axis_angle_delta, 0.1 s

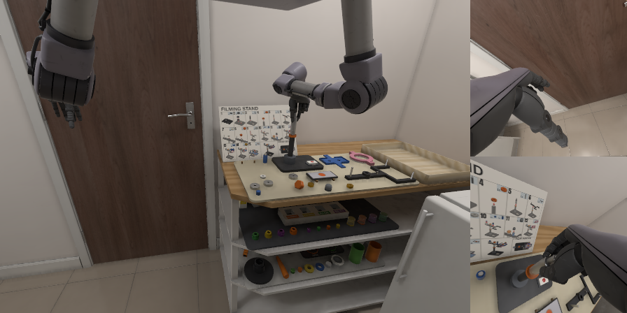R 379 -444 246, 1 1 -100, 50 -87 0, 17, tips 15 30 124, 22 62 126, 5 62 125, -12 43 55, -28 40 51. L 592 425 272, 0 0 -100, -100 0 0, 96, tips 15 12 123, 26 -105 124, 5 -106 125, -16 -106 122, -40 -102 103. Base. Camera -395 246 471, 83 -41 -38, -44 -90 1

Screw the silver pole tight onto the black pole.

right position: 0.0 -0.1 0.0; rotation: -0.01 0.03 -1.00 24.7; gripper: 0.2; thumb: 0.3 1.9 -0.6; index: -0.1 -1.0 -0.3; middle: 0.0 -0.7 -0.3; ring: 0.0 -0.1 0.1; little: 0.0 0.0 0.0
left position: 0.0 0.0 0.0; rotation: -0.90 0.40 -0.17 0.1
base: 0.0 0.0 0.0
